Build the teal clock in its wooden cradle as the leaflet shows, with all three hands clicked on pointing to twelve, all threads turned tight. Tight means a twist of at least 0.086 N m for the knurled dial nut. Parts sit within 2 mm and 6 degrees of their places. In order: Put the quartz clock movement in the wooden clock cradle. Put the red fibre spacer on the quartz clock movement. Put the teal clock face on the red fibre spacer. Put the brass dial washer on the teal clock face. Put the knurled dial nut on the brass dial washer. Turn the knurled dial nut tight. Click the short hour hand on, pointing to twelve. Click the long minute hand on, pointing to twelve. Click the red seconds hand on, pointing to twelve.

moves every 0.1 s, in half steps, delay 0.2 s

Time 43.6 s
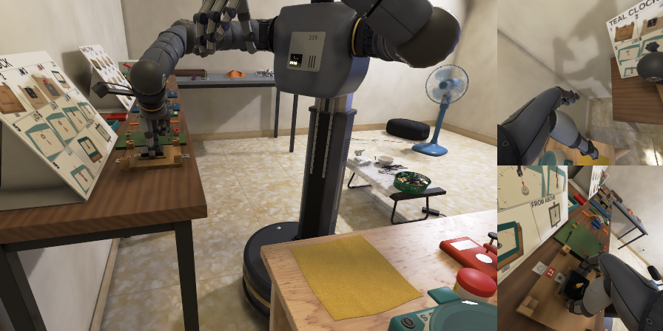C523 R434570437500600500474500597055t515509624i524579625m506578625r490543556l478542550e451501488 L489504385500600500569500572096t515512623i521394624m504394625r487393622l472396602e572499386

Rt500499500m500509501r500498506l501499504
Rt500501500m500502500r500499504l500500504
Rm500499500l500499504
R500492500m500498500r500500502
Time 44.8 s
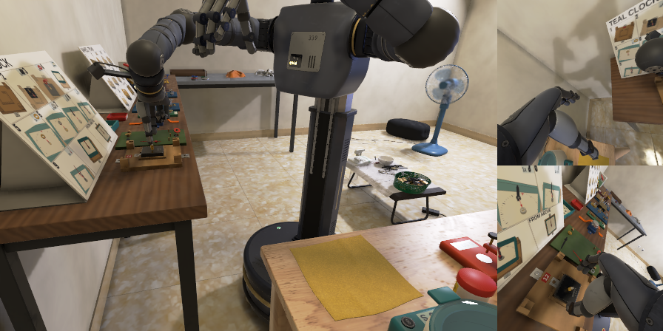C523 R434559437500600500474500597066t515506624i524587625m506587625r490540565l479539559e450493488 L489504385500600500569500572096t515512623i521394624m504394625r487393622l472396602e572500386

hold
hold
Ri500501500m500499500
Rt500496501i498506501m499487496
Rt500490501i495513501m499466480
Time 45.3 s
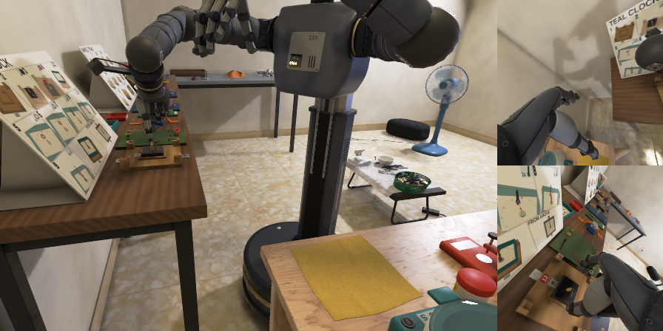C523 R434558437500600500474500597066t515506624i524587625m506587625r490540566l479539559e450492489 L489504385500600500569500572096t515512623i521394624m504394625r487393622l472396602e572500386

Rt500485499i493515499m500462462
Rt501487498i494510497m501474460
Rm501490475
Rt500497499
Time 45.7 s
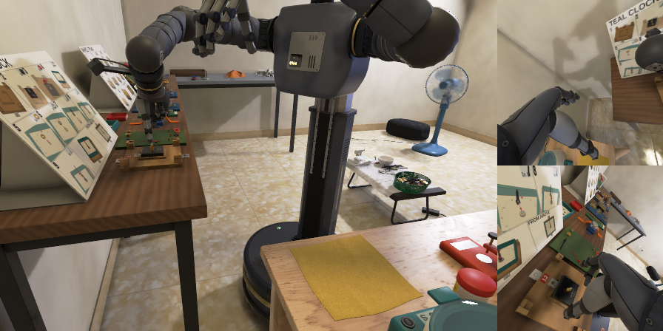C523 R434558437500600500474500597068t515491624i517602625m506546588r490540566l479539559e450492489 L489504385500600500569500572096t515512623i521394624m504394625r487393622l472396602e572500386

Rm500499494
R500500500m500500495
hold
hold
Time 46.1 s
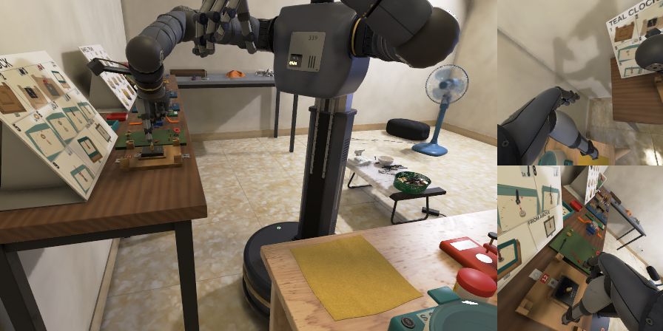C523 R434558437500600500474500597069t515488623i515601625m506543575r490540566l479539559e450492489 L489504385500600500569500572096t515512623i521394624m504394625r487393622l472396602e572500386

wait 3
R503500516500508504500t500510501i500496500
R505500535497516508500t500516501i499489500
R506500547497520512500t500515497
R508498553497524514500t500512491i500495498e473476538
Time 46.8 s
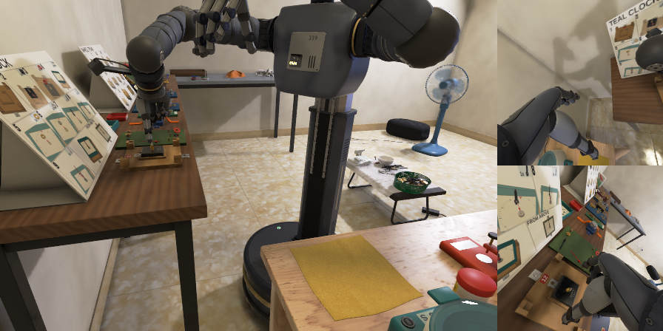C523 R434558438498600500477500597066t515491623i515599626m506543574r490540566l479539559e449492490 L489504385500600500569500572096t515512623i521394624m504394625r487393622l472396602e572500386

R509498553497524514500t501513484i501492487e477470536
R510500551499524512500t501510486i501489482e483468533
R508500551501526512500t501512491i501491485e490466527
R508500553501526512500i501491494e487474529
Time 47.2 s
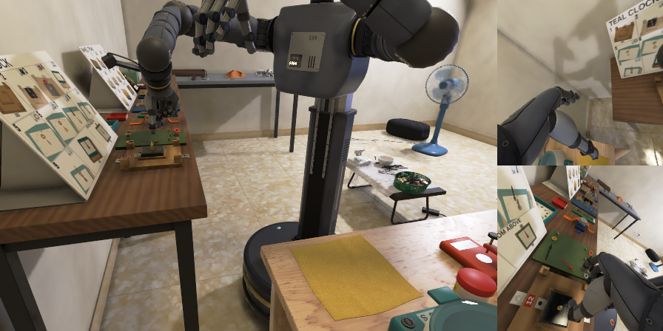C523 R435558449488599498493501600038t516511615i515586623m506543574r490540566l479539559e443487498 L489504385500600500570500572096t515512623i521394624m504394625r487393622l472396602e572499386

R508500553501524512500t500501499i500498498e485482533
R508500553501524512500t500503499i501495498m500500498r500500498l500500499
R508500553501526514500t500501500i500496500m500500501r500500501l501500500
R508500553503526514500m500500501r500500501
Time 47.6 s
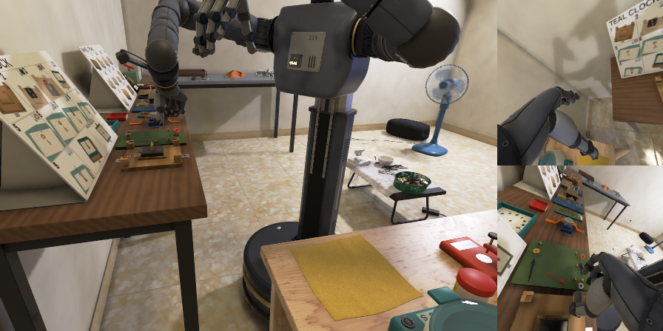C523 R437558462477597501513502599023t517521606i516574607m506543574r490540566l479539559e439481507 L489504385500600500569500572096t515512623i521394624m504394625r487393622l472396602e572500386

R507502555505524512500i500500501l500500501
R507504557505524512500t500503499i501495498m500500499r500500499l500500499
R508508553503524512500t500501500i500499500m500501500r500501500l500500501
R508510549505526512500t500502499i500497499m500500499r500500499l500500499
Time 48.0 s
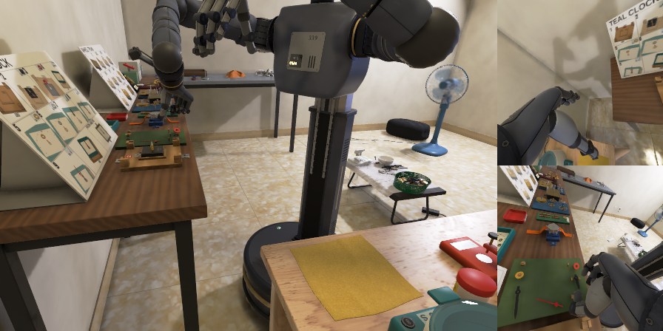C523 R438558472469595507529502596019t517523606i517570608m506543574r490540566l479539559e437480512 L489504385500600500569500572096t515512623i521394624m504394625r487393622l472396602e572500386

R506514543507526513500t500499501i499502501m500500501r500500501l500500501
R505516535507524513500e491518515
R504520528507524513500e493518507
R504522522507524511500i500501500e496518500
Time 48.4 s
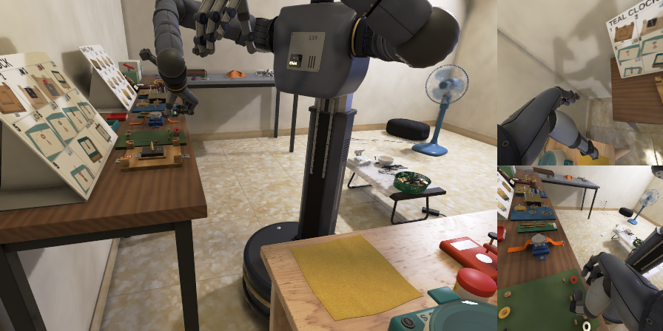C523 R439560483462591517546503588016t517525606i517568607m506544574r490540566l479539559e435480517 L489504385500600500569500572096t515512623i521394624m504394625r487393622l472396602e572500386

R503526516507524511500
R503530510507524511500
R501530506507520509500
R500526502505516506500
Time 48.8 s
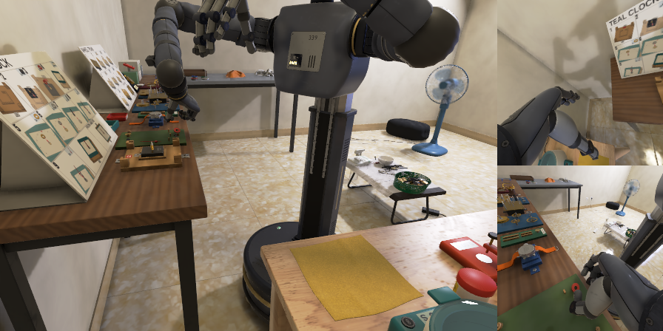C523 R440565489458586529561503579018t517524606i517570608m506544575r490540566l479539560e434484518 L489504385500600500569500572096t515512623i521394624m504394625r487393622l472396602e572499386

R500516500
R500504500500502502500
hold
hold
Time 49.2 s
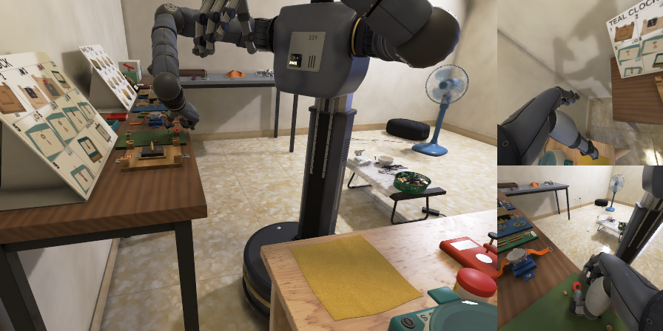C523 R440570490458583537570504571018t517524606i517570608m506544575r490540566l479539560e434489515 L489504385500600500569500572096t515512623i521394624m504394625r487393622l472396602e572499386

R500500500
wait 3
R502500498
hold
R500498500
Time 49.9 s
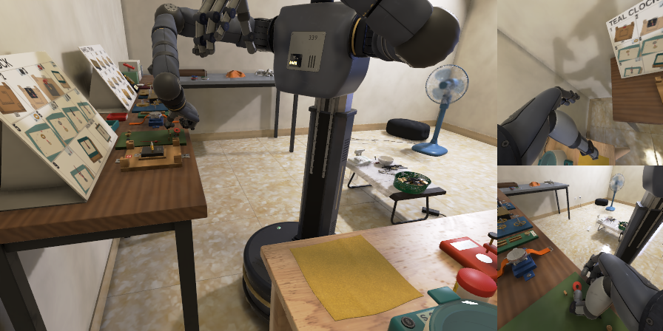C523 R440570490457583537570504571018t517524606i517570608m506544575r490540566l479539560e434488515 L489504385500600500569500572096t515512623i521394624m504394625r487393622l472396602e572499386

hold
R498506500500502496500
R498520500503502492500
R496526502505502492500
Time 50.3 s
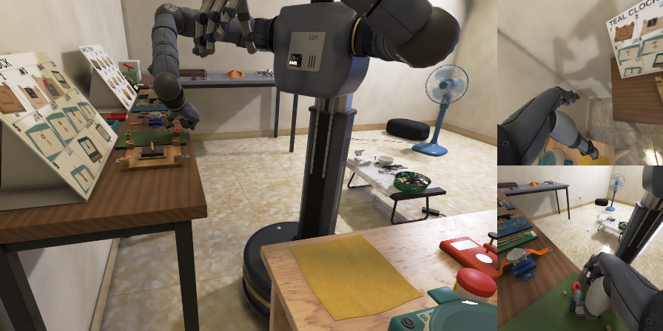C523 R440570490458583537570504571018t517524606i517570608m506544575r490540566l479539560e434489515 L489504385500600500569500572096t515512623i521394624m504394625r487393622l472396602e572499386

R496520504
R496512504
hold
hold
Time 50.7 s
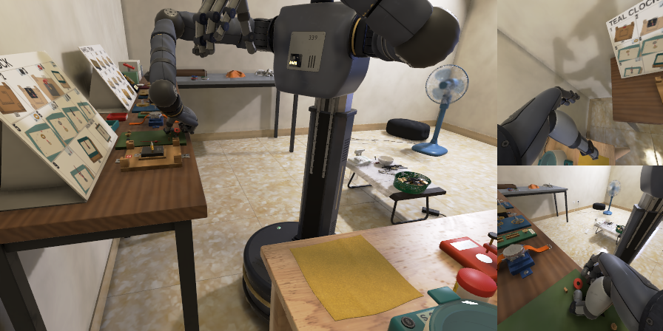C523 R439575490462584539571499570018t517524606i517570608m506544575r490540566l479539560e434492514 L489504385500600500569500572096t515512623i521394624m504394625r487393622l472396602e572499386

hold
Rt501504500i501496500
Rt501505500i501495500
hold
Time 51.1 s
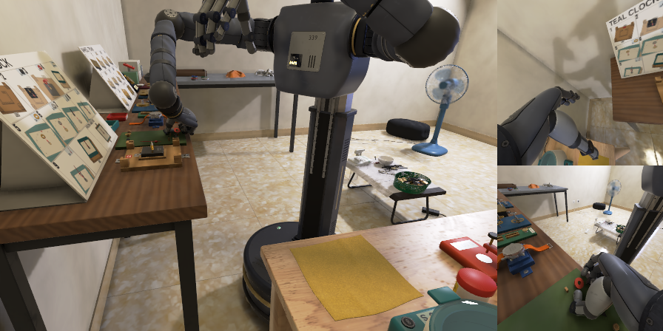C523 R439575490462584539571500570018t517524606i517570608m506544575r490540566l479539560e434492514 L489504385500600500569500572096t515512623i521394624m504394625r487393622l472396602e572499386

Ri500495500
Rt500501500i500495500
Rt500502500i500495500
Rt500503500i501495500
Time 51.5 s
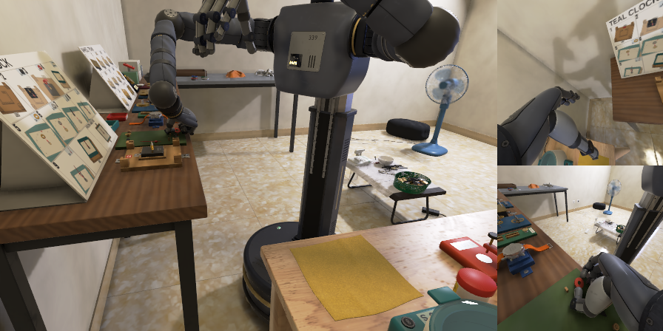C523 R439575490462584539571500570010t518529607i518564608m506544575r490540566l479539560e434492514 L489504385500600500569500572096t515512623i521394624m504394625r487393622l472396602e572499386

Rt500504500i501495500
Rt500501499i500498499m500500499r500500499l500500499
Rt500503498i500496497m500500497r500500497l501500497
R500500500498500498500
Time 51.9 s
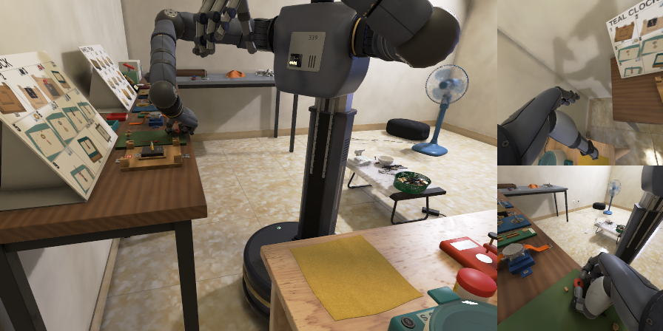C523 R439575490462584539571500570007t517530607i518561609m506543574r490540566l478539560e434492514 L489504385500600500569500572096t515512623i521394624m504394625r487393622l472396602e572499386

R502492498496500496500t500506497i501494497m500500497r500500497l501501497
R504484496493500491500m500500497r500500497l501500497
R504482496485500485500t500505497m500500497r500500497l501500498
R500484500478500480500m500500497r500500497l500500498
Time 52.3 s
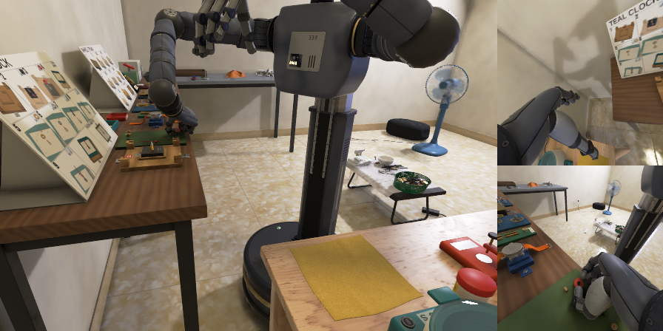C523 R439574490463585538571499570007t518530607i518561608m506544571r490540563l479540556e434492515 L489504385500600500569500572096t515512623i521394624m504394625r487393622l472396602e572499386

R498484504474500476500
R496484504474500476500m500500497r500501497l500500498
R498484504474500476500
R498484504474500474500m500500497r500501498l500501498
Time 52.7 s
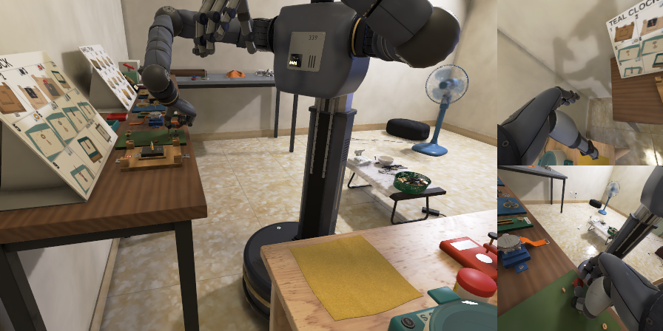C523 R440570489480596520571500571007t518531607i518561608m506544567r490540559l479540554e430489527 L489504385500600500569500572096t515512623i521394624m504394625r487393622l472396602e572499386

R496484506476500476500
R496486504478500478500
R498492502485500487500m500501498r499501499l500501499
hold
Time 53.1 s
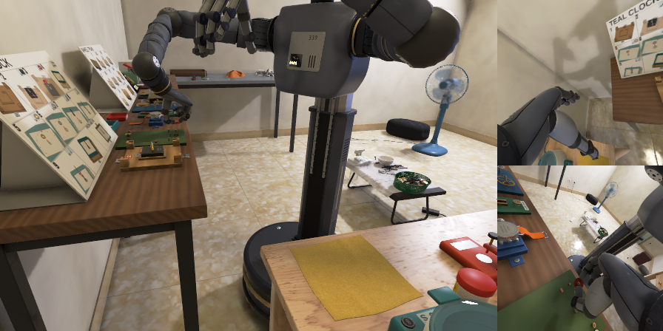C523 R440568489495600504571500571007t518531607i518561608m506544564r490541557l479540552e429489537 L489504385500600500569500572096t515512623i521394624m504394625r487393622l472396602e572499386

hold
Rr500502499
hold
R500494500500494498500
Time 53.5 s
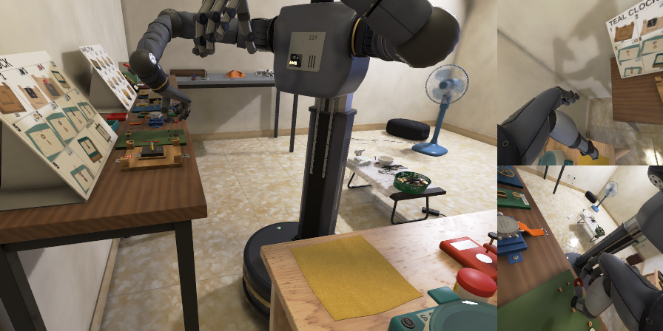C523 R440567489499600500571500571007t518531607i518561608m506545562r490542556l478541551e429490540 L489504385500600500569500572096t515512623i521394624m504394625r487393622l472396602e572499386

R498484496500482498500e503484488
R499478488500470500500
R500480478502464500500
R499484466500464500500
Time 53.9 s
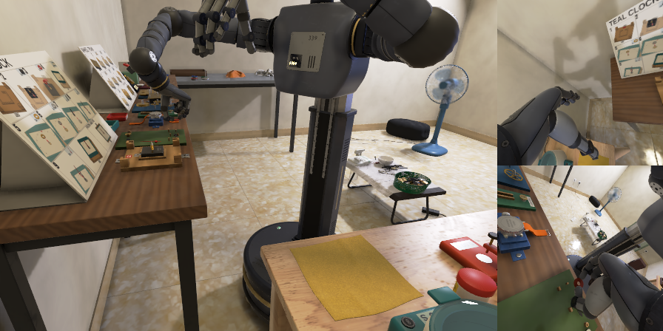C523 R439565489500600500564500577007t518531607i518561608m506545562r490543556l478541551e429489539 L489504385500600500569500572096t515512623i521394624m504394625r487393622l472396602e572500386

R496490455500464500500
R494496451500464502500
R496498451500464502500
R496498453500464500500
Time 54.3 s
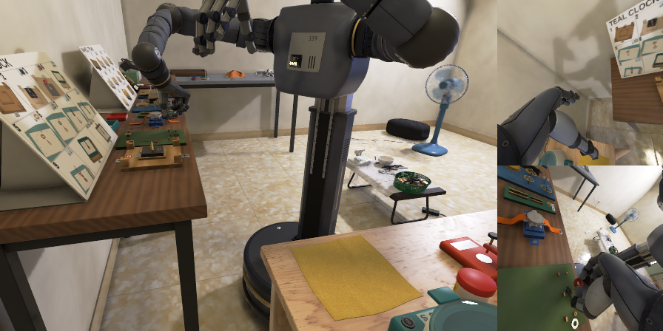C523 R439562479500600500538500593007t518531607i518561608m506545562r490543556l478541551e431487527 L489504385500600500569500572096t515512623i521394624m504394625r487393622l472396602e572500386

R496500453500464500500
R496500453500464500500
R496500453500464500500
R496500453500464502500
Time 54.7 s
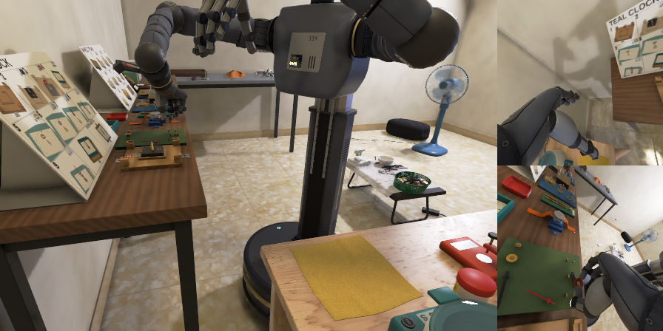C523 R438562469501600500512500599007t518531607i518561608m506545562r490543556l478541551e434487516 L489504385500600500569500572096t515512623i521394624m504394625r487393622l472396602e572500386

R496500453500464502500
R496500453500464500500
R496500453498464500500
R496500451498464502500
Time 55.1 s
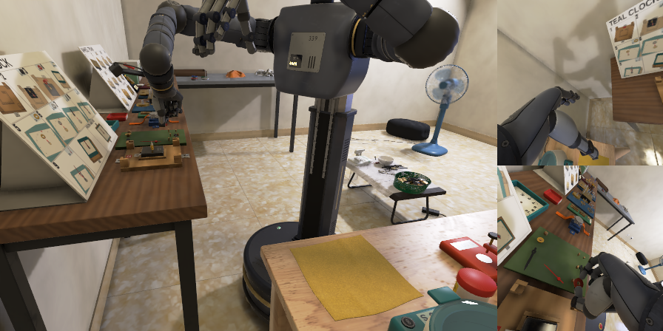C523 R437562460500600501488499599007t518531607i518561608m506545562r490543556l478541551e437487508 L489504385500600500569500572096t515512623i521394624m504394625r487393622l472396602e572500386

R496500451500464502500
R494500453500464500500
R494500453500464500500
R496500453498464500500
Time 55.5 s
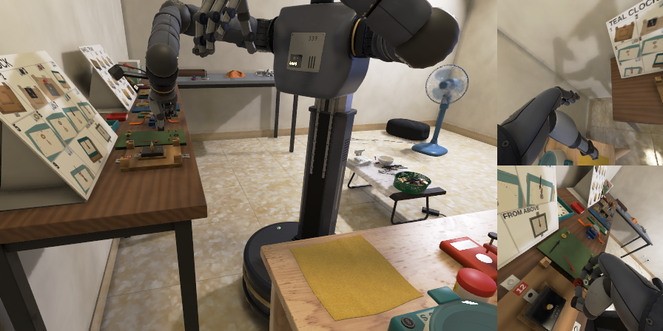C523 R436562448500600501459499591007t518531607i518561608m506545562r490543556l478541551e443487499 L489504385500600500569500572096t515512623i521394624m504394625r487393622l472396602e572500386

R496502453498464502500
R495506461500466502500
R498514474500472500500
R499514486498482500500e505498492
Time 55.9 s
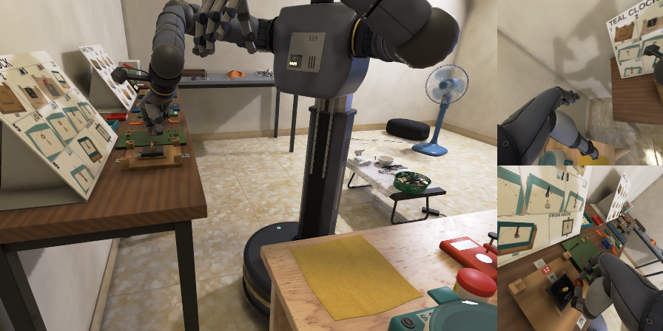C523 R435562440500600500438500579007t518531607i518561608m506545562r490543556l478541551e446487495 L489504385500600500569500572096t515512623i521394624m504394625r487393622l472396602e572500386

R500508496498492500500
R500500500
hold
hold
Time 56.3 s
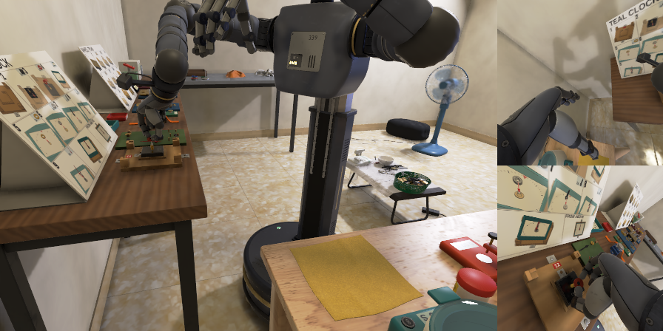C523 R435564437500600500430500571007t518531607i518561608m506545562r490543556l478541551e447487493 L489504385500600500569500572096t515512623i521394624m504394625r487393622l472396602e572499386

hold
R500508502
R500518502
R500522502
R500520500
R500516500
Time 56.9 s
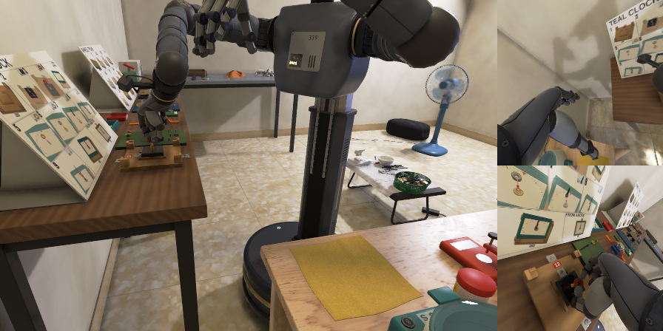C523 R435566437500600500430500571007t518531607i518561608m506545562r490543556l478541551e447488493 L489504385500600500569500572096t515512623i521394624m504394625r487393622l472396602e572499386

R500514500
R500512500
R500510500
R500506500
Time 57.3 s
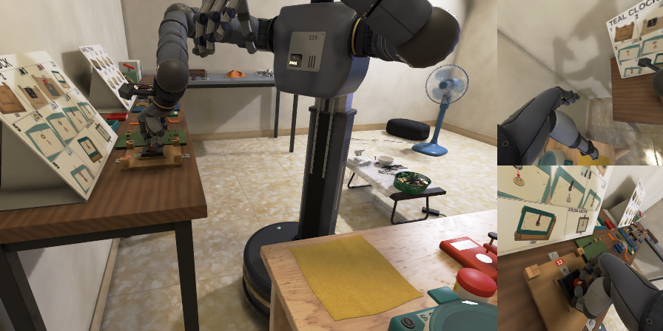C523 R435570437500600500430500571007t518531607i518561608m506545562r490543556l478541551e447490492 L489504385500600500569500572096t515512623i521394624m504394625r487393622l472396602e572499386

hold
hold
Rt500503498i501495498
Rt500501499i500498499
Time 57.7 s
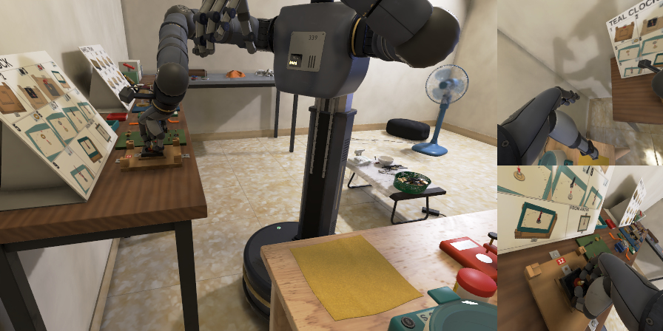C523 R435571437500600500430500571007t518531607i518561608m506545562r490543556l478541551e447491492 L489504385500600500569500572096t515512623i521394624m504394625r487393622l472396602e572499386

Rt500499500i500501500
Rt500498500i500502500
Rt500496500i500504500
Rt499494501i499507500m500499504r500498503l500500502
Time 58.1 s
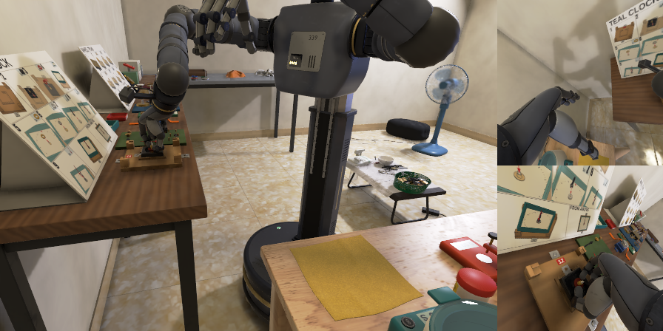C523 R435571437500600500430500571008t518530607i518561608m506545562r490543556l478541551e447491492 L489504385500600500569500572096t515512623i521394624m504394625r487393622l472396602e572499386

Rt499496500m500499506r500499503l500499503
Rm500500506r500498506l501498506
R500498500t500500499i500502499m500500506r500499503
R500484500m500500506l500500503
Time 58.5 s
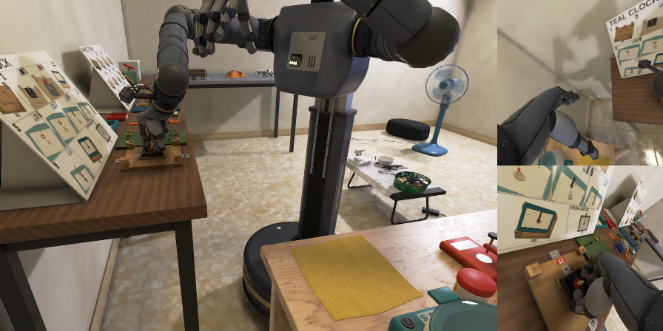C523 R435571437500600500430500571016t517524607i517568608m506544567r490542559l478541553e447491492 L489504385500600500569500572096t515512623i521394624m504394625r487393622l472396602e572499386

R500470502500502500500r500500502l500500502
R499468510500512500500
R498474520500524500500i500499501r500500502
R493482534500532500500r500500502l501500501
